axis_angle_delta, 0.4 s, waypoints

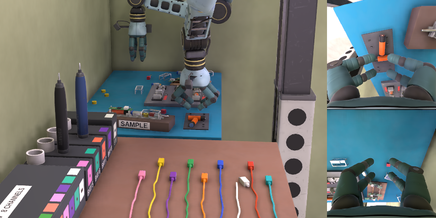R 441 -266 98, 0 -1 -100, 0 -100 1, 31, tips 18 -24 131, 19 24 131, -19 24 131, -19 -23 131. L 204 228 45, -3 -14 -99, 98 -19 0, 20, tips 19 18 109, 19 -18 109, -19 -18 109, -19 18 109. Base. Camera 160 1763 526, 9 -95 -30, -100 -9 0

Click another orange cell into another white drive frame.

right position: 0.0 0.0 0.0; gripper: 3.1; index: 0.0 0.0 0.0; middle: 0.0 0.0 -0.1; ring: 0.0 0.0 0.0
left position: 0.1 0.1 -3.7; rotation: 0.14 -0.35 -0.93 1.1; gripper: 2.0; thumb: 0.0 0.0 0.0; index: 0.0 0.0 0.0; middle: 0.0 0.0 0.0; ring: 0.0 0.0 0.0
base: 0.0 0.0 0.0
